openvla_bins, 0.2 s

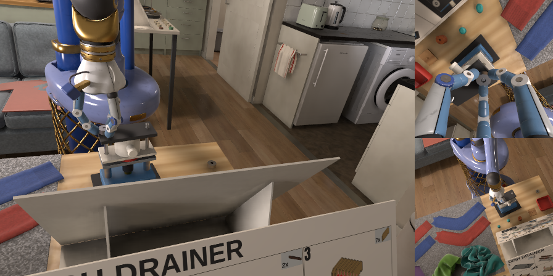R -217 -22 597, -12 85 52, -73 -43 53, 19, tips 0 -18 146, 14 8 146, -16 9 146. Base. Camera 1285, 12 -85 -52

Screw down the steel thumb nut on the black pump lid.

128 128 128 120 181 160 8 128 128 128 128 128 128 128 128 128 128 128 128
